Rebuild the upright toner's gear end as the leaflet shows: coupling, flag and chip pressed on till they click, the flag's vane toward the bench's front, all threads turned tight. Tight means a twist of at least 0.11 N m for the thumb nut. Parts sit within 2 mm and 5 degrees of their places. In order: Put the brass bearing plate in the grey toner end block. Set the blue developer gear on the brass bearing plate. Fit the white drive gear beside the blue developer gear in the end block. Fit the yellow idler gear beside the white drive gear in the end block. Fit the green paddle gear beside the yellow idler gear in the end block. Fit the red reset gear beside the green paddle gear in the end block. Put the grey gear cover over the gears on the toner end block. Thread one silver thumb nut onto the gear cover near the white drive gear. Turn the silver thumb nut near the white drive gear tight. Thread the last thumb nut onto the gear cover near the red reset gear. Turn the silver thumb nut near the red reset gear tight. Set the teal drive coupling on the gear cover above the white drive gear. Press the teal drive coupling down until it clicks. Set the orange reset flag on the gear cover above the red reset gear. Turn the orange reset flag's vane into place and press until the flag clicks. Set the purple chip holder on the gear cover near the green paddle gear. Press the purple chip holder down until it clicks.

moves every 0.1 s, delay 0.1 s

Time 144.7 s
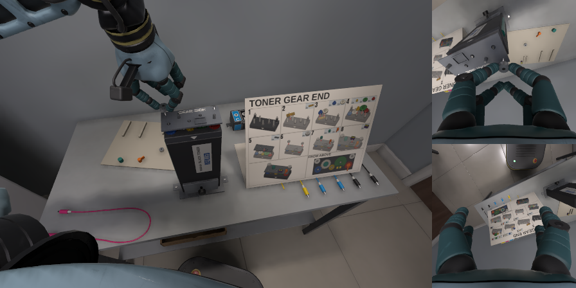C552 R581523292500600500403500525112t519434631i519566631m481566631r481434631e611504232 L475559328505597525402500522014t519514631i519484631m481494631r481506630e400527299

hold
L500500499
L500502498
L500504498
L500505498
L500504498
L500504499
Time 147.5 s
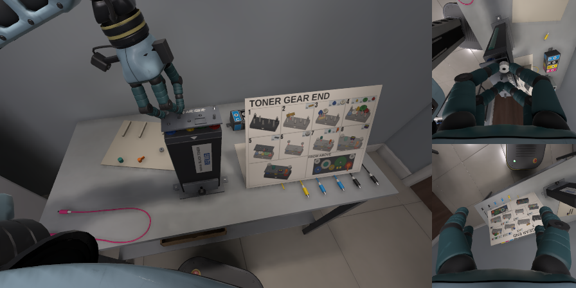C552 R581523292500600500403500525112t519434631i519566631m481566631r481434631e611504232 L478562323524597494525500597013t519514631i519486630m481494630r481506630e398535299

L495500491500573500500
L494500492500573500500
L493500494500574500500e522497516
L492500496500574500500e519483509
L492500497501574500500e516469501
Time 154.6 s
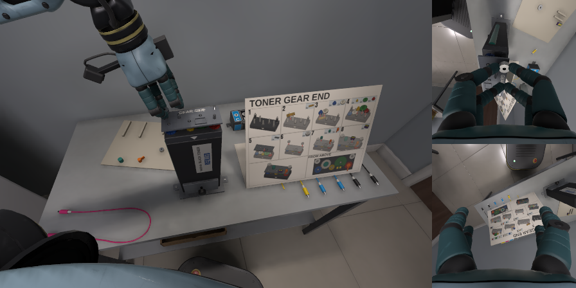C552 R581523292500600500403500525112t519434631i519566631m481566631r481434631e611504232 L478562325525597504484500599012t519514631i519486631m481494628r481507627e396523292

L497500490500574500500e514501516
L496499491500573500500e517499517
L494499492500573500500e519499518
L493500494500573500500e520499518
L492500495500574500500e521499517
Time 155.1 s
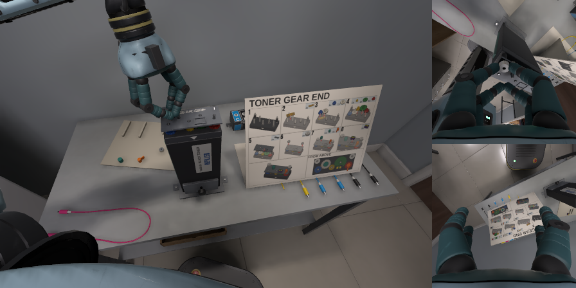C552 R581523292500600500403500525112t519434631i519566631m481566631r481434631e611504231 L477562321515597480581500559012t519514631i519486631m481494628r481507627e402524298

L491500497500574500500e520499515
L491500499500574500500e519499514
L492499501500573500500e517491508
L493499503500574501500e515478499
L494499504500574501500e512471491
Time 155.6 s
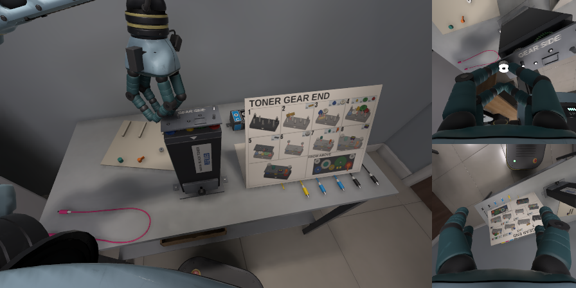C552 R581523292500600500403500525112t519434631i519566631m481566631r481434631e611504231 L472562320487597478584499446012t519513630i519485631m481494628r481507627e410521304

L495499506500574501500e508475489
L496499507501573500500e502483490
L498499507501573500500e497494494
L500499508501574500500e492502496
L502499507500574500500e488509498
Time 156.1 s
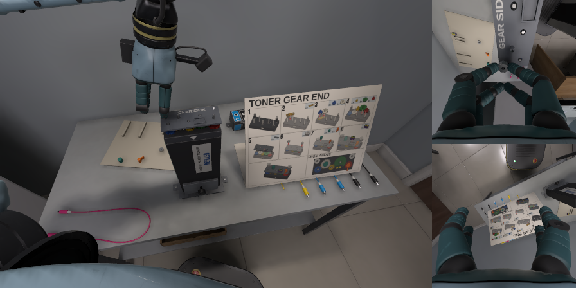C552 R581523292500600500403500525112t519434631i519566631m481566631r481434631e611504232 L470562324474597503490500400012t519513630i519484631m481494628r481507627e411515300

L504500507500571500500t499491496i501517492e485512497
L504500505500559500500
L503499503500543500500t500493497i500513495m500504498r500496498
L502499501500525500500t500497499i500504499m500501499r500499499
L501499500t501500500i500498500m500499500r500501500
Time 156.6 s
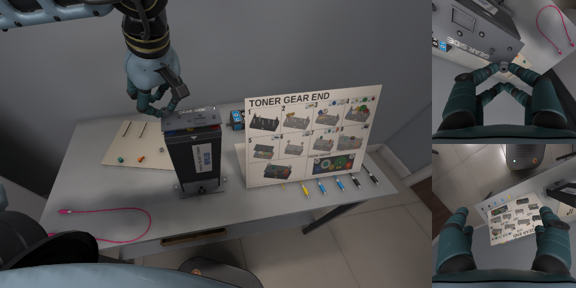C552 R581523292500600500403500525112t519434631i519566631m481566631r481434631e611504232 L472562327485597521419500441012t518514630i519485631m481494628r481507627e406519300

L500499499t500502500i500496500m500497500r500503500
Lt500504500i500495500m500496500r500504500
hold
Lt500502500i500499500m500495501r500504501
Lt500501500m500494502r500505502
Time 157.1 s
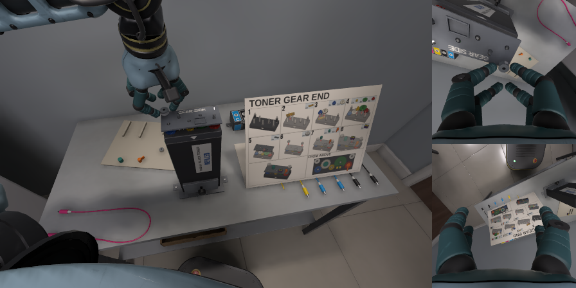C552 R581523292500600500403500525112t519434631i519566631m481566631r481434631e611504232 L472562327487597522414500450022t519518631i519480631m481490628r481510628e405519299

L499499499500498500500t500501500m500493503r500506503
L499498498500490500500m500494502r500506502
L498498497500478500500m500495501
L497497496500459500500m500497501r500503501e512489502
L495497494500442500500e515486502
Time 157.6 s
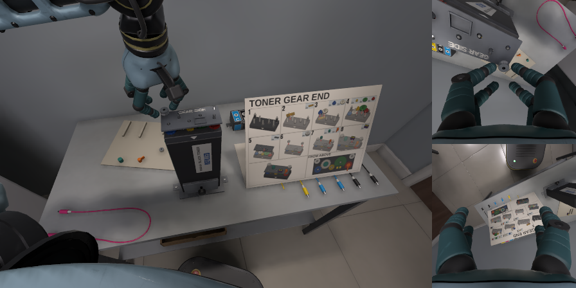C552 R581523292500600500403500525112t519434631i519566631m481566631r481434631e611504232 L472561327485597521419500441023t519519631i519480631m481482630r481517630e406519300

L495497492500431500500e516485502
L496498490500427501500e514488502
L499499490501426501500e511491501
L501500490500425501500e507493499
L503500491501425500500e502494497
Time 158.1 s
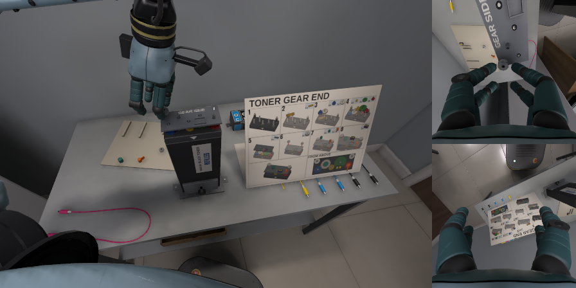C552 R581523292500600500403500525112t519434631i519566631m481566631r481434631e611504232 L470560323474597496514500401023t519519631i519480631m481481631r481519631e413513300

L504499492501425500500e497495495
L505499493501426500500e493497493
L506499494500426500500e490498490
L508500496500426499500e487499488
L508499498500426499500e484501487
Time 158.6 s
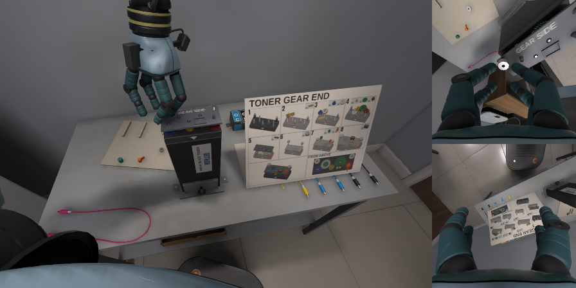C552 R581523292500600500403500525112t519434631i519566631m481566631r481434631e611504232 L473560320492597476595500469023t519519631i519480631m481481631r481519631e410511297

L508499500500426500500e481506489
L507500502500426500500e478513491
L507500504500425500500e478516492
L506500505500425500500e479516491
L504499506500425500500e482515492
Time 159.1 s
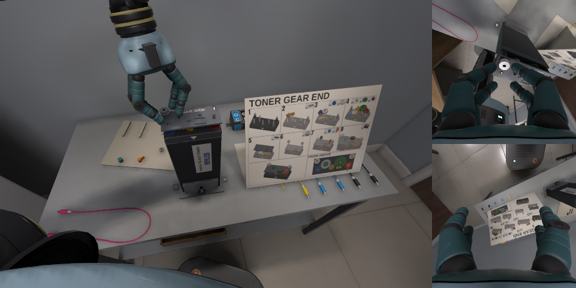C552 R581523292500600500403500525112t519434631i519566631m481566631r481434631e611504232 L477561321518597482570500571023t519519631i519480631m481481631r481519631e401516292

L503499507500426500500e485511491
L501499507500426499500e489508493
L500500508500426499500e494504495
L497499507500426499500e498499497
L496499507500425500500e504494500
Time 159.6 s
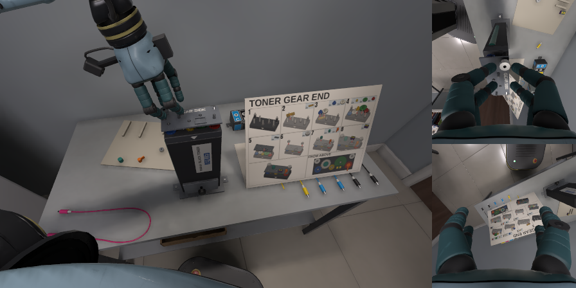C552 R581523292500600500403500525112t519434631i519566631m481566631r481434631e611504232 L478560325525597506478500598023t519519631i519480631m481481631r481519631e396519289

L494500505500425500500e509489502
L493501504500428500500
L494501502500440500500
L495501501500456500500t500496500i500505500m500505500r500495500
L497502499501475500500
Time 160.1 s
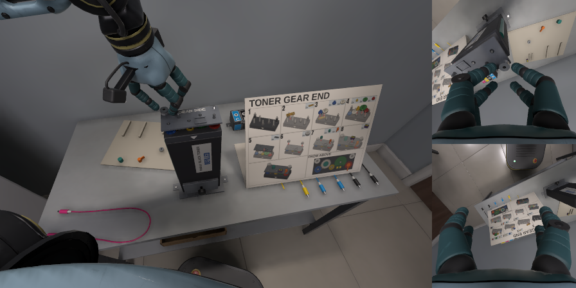C552 R581523292500600500403500525112t519434631i519566631m481566631r481434631e611504232 L475561328505597525402500522023t519519631i519480631m481481631r481519631e401513290

L498502499t500496500i500505500m500505500r500495500
L499502499500497500500t499500500i500501500m500501500r500499500
Lt500497499i500506498m500505498r500495498
Lt500495498i500509497m500508497r500493497
Lt500496499i500507498m500505498r500495498
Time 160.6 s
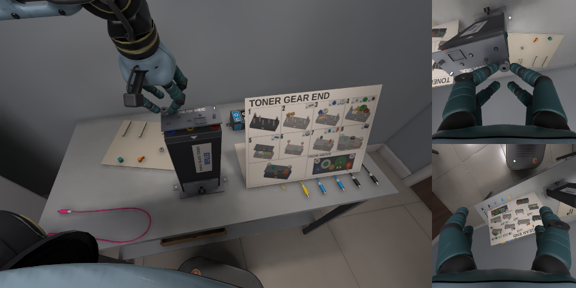C552 R581523292500600500403500525112t519434631i519566631m481566631r481434631e611504232 L475561328501597526400500506016t519516631i519485631m481486631r481514631e402513290

Lt500495499i500507498m500504499r500496499
L499499499500502500500i500507497m500503499
L501499499500510500500t500494498i500508497r500497499
L502500498500522500500i500509497m500502499
L504500497500541499500m500502499
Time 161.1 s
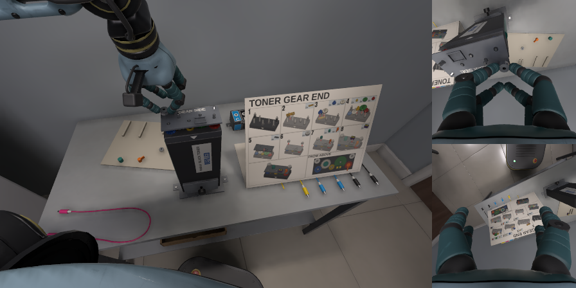C552 R581523292500600500403500525112t519434631i519566631m481566631r481434631e611504232 L475561328502597525400500509014t519515631i519485631m481493629r481508629e401513290

L506500496500558499500t500493498i500510496m500503499r500497499e486519500
L507500494500569500500t500492497i500512495m500505498r500495498e487520501
L506500493501573500500t500491496i500513494m500506497r500494497e491517502
L505499491500575500500t500490496i500515494m500507497r500493497
L503499490500575500500m500508496r500492496
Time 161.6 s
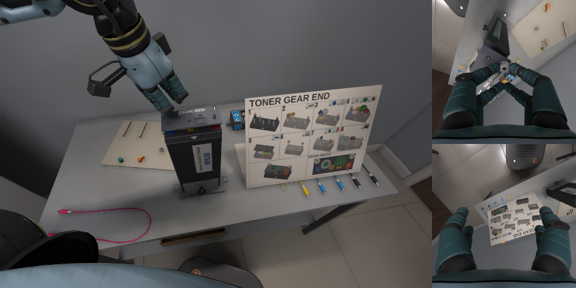C552 R581523292500600500403500525112t519434631i519566631m481566631r481434631e611504232 L478562326522597513447500585013t519515630i519486631m481494628r481506628e396522291

L501500490500575500500i500515494
L499500490500575499500e509504513
L497500490500575499500
L496499491500575500500
L494499492500574500500
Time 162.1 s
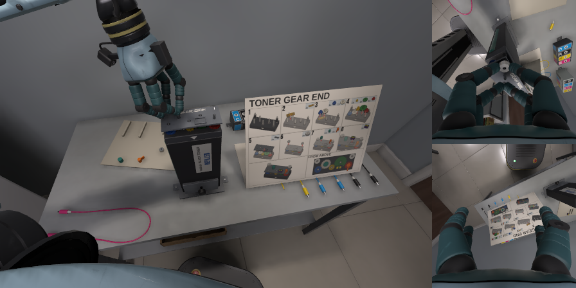C552 R581523292500600500403500525112t519434631i519566631m481566631r481434631e611504232 L478562322522597486554500584012t519515630i519486631m481494628r481506628e400524297

L493500494500574500500e520497517
L492500495500574500500
L492499497500575500500
L491499499500575500500
L492499501500575500500e517490507
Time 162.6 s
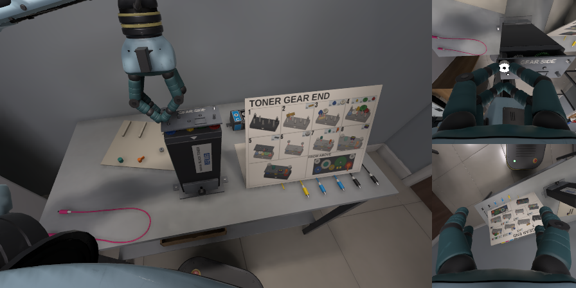C552 R581523292500600500403500525112t519434631i519566631m481566631r481434631e611504231 L474562320500597474600500501012t519515630i519486631m481494628r481506628e406524302

L493500503500574500500e514480499
L494499504500574500500e512471491
L495499506500575500500e508476491
L497499507501575500500e503481490
L499499507501575500500e498492493
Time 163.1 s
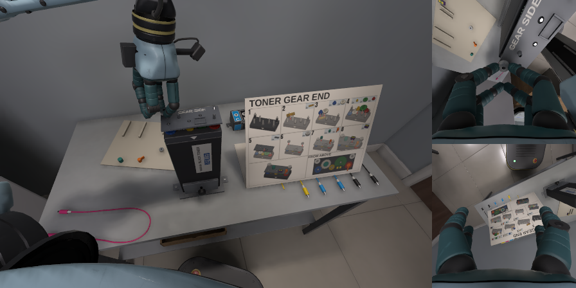C552 R581523292500600500403500525112t519434631i519566631m481566631r481434631e611504231 L471562322477597488545499411012t519514630i519485631m481494628r481506628e412517302

L500499507501575500500e493501495
L502499507500575500500e488508497
L504499506500572500500i500517492e485511497
L504499504500560500500e486511497
L504499502501544500500t500494498i500513495m500505498r500495498
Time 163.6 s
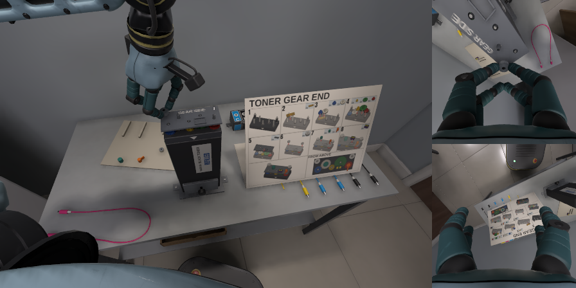C552 R581523292500600500403500525112t519434631i519566631m481566631r481434631e611504231 L471562327481597517433500426012t519514630i519485631m481494628r481506628e407518300

L502499501501525500500t500498499i500504498m500502499r500498499
L501499500t500501500i500499500m500499500r500501500
Lt500503500i500497500m500497500r500503500
Lt500504500i500496500m500496500r500504500
hold
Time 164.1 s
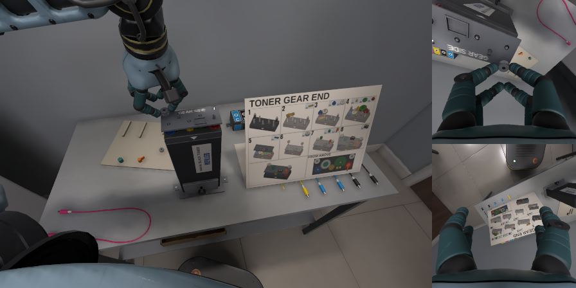C552 R581523292500600500403500525112t519434631i519566631m481566631r481434631e611504232 L472562328487596523413500450016t519516630i519483631m481492628r481508628e406519299

Lt500501500m500494501r500506501
Lt500501500m500493502r500507502
L500499498500499500500t500501501m500493502r500507502
L499498498500491500500m500494502r500505502
L498497497500479500500r500504501
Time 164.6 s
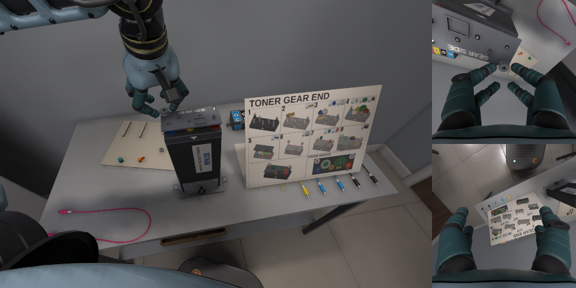C552 R581523292500600500403500525112t519434631i519566631m481566631r481434631e611504232 L472562328487596523414500449023t519519630i519480631m481485630r481516630e406519299

L496497496500459500500e512490502
L495497494500442500500e515487502
L496498492500430500500e516486502
L497498490500426500500m500499500e513489502
L499499490501425500500e510491501
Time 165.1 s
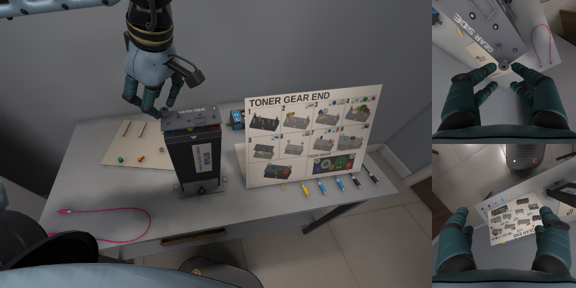C552 R581523292500600500403500525112t519434631i519566631m481566631r481434631e611504232 L471560326476597510459500409023t519519631i519480631m481481631r481519631e410515300

L500499490501426500500e505493499
L502500491500426500500e502494497
L504500492500426500500e498495495
L505500493500426500500e494497493
L507499494500426500500e490498490
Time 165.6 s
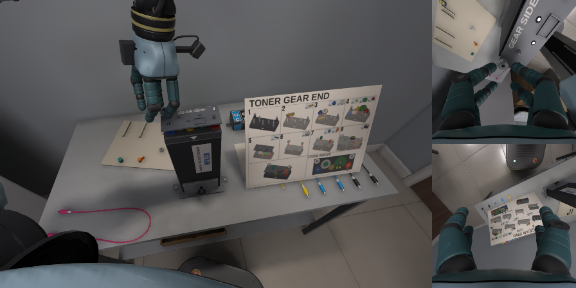C552 R581523292500600500403500525112t519434631i519566631m481566631r481434631e611504232 L472561321482597481572500430023t519519631i519480631m481480631r481519631e412512299

L508499496500426500500e487498488
L508499498500425500500e484501487
L508499500500425500500e480507489
L507500502500425500500e477514491
L507500504500426500500e478516492
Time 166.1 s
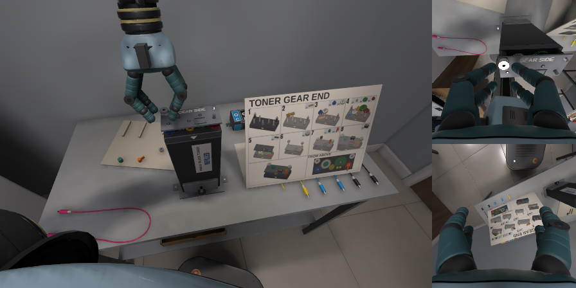C552 R581523292500600500403500525112t519434631i519566631m481566631r481434631e611504232 L476560320509597476594500534023t519519631i519480631m481480631r481519631e404513294

L506500505500426500500e479515491
L504499506500426500500e482514491
L503499507500426500500e485511491
L501499507500426500500e489508493
L499500507500425500500e494504495
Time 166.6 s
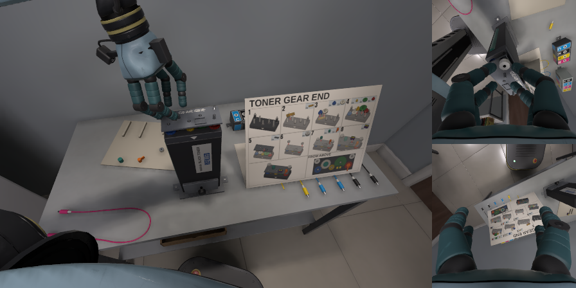C552 R581523292500600500403500525112t519434631i519566631m481566631r481434631e611504232 L478560323525597494523500597023t519519631i519480631m481480631r481519631e398518290

L497499507500425500500e498499497
L496499507500425499500e503495500
L494500505500426500500e508490502
L494501504501428500500e513484503
L494501502501440500500e514483502
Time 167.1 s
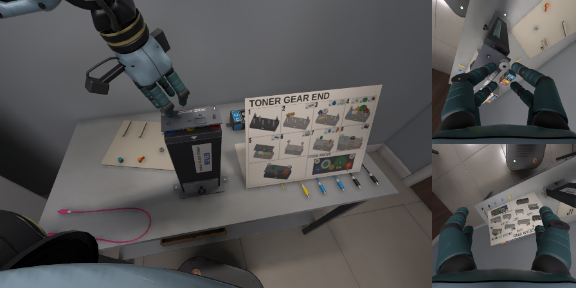C552 R581523292500600500403500525112t519434631i519566631m481566631r481434631e611504232 L477560327516597520423500564023t519519631i519480631m481480631r481519631e397518289

L495501501501456500500t499495500i500505500m500505500r500496500e512485501
L496502500500475500500
L498503499t500494500i500505500r500496500
Lt500499500i500505500m500505500r500496500
Lt500498499i500502499m500501500r500499500
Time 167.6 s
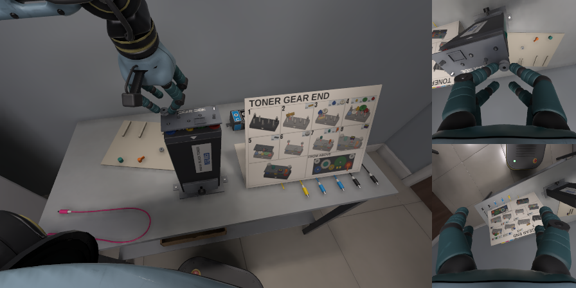C552 R581523292500600500403500525112t519434631i519566631m481566631r481434631e611504232 L475561328501597526400500507015t518515632i519484631m481484631r481516631e401512290

Lt500494498i500508497m500506498r500494498
Lt500490496i500513494m500511495r500489495
Lt500488495i500516493m500514494r500486494
L500500499500501499500m500510495
L501499499500510499500i500516494m500507497
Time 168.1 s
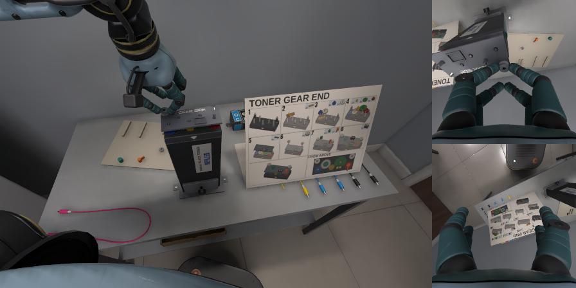C552 R581523292500600500403500525112t519434631i519566631m481566631r481434631e611504232 L475562328501597526400500507012t518514631i519486631m481494628r481506627e401513290

L503499498500522500500t500489496i500516493
L505499497500541500500
L506500495500558500500
L507500494500569500500e487521501
L506500492500573500500e491517502
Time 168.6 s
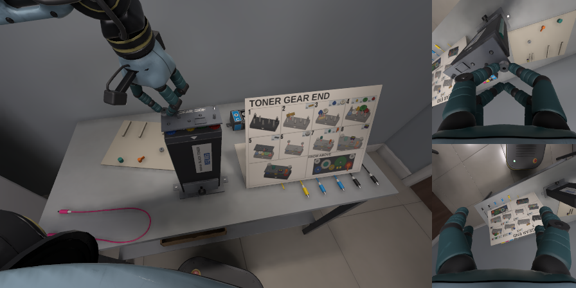C552 R581523292500600500403500525112t519434631i519566631m481566631r481434631e611504232 L476562327512597522411500546012t518514631i519486631m481494628r481506627e398517290

L505499491500574500500e496514505
L503499490500575500500e500511508
L501500490500575499500e505508511
L499499490500575499500
L497499490500574499500
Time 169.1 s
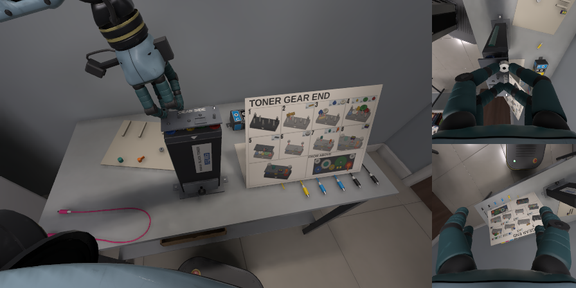C552 R581523292500600500403500525112t519434631i519566631m481566631r481434631e611504232 L478562323525597497512500599012t518514631i519486630m481494628r481506627e397524293

L496500491500574500500
L494500492500574500500e519498518
L493500493500575500500e520496517
L492499495500575500500e520497516
L491499497500574500500e520499516
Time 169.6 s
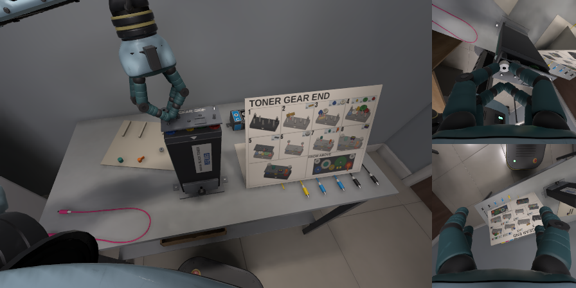C552 R581523292500600500403500525112t519434631i519566631m481566631r481434631e611504231 L476562320511597477590500543012t519514631i519486630m481494628r481506627e403524299

L491499499500574500500e519500514
L492499501500574500500e516491507
L493500503500575500500e515480499
L494499504501575500500e512473492
L495499505501575500500e508477491
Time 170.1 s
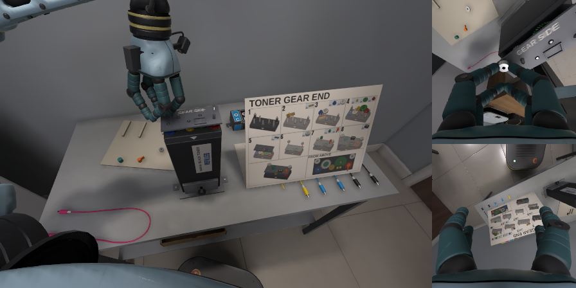C552 R581523292500600500403500525112t519434631i519566631m481566631r481434631e611504231 L472562321485597479579500439012t519514631i519485631m481494628r481506627e410521304

L496499507501574500500e503482490
L498499507500575501500e498491493
L500499508501575500500e493500495
L502499507500575500500e488508497
L504499507500572500500e485512497
